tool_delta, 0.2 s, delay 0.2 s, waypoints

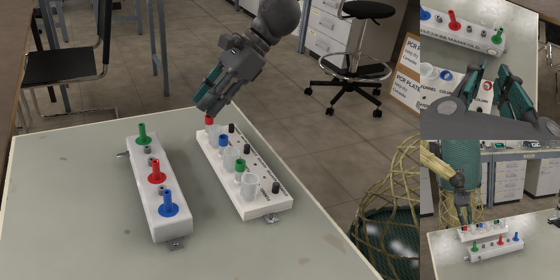R -3 379 696, -63 75 -22, -34 0 94, 26. Camera 497, 0 57 82, 100 -1 0

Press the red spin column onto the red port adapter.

R474504524500498500500
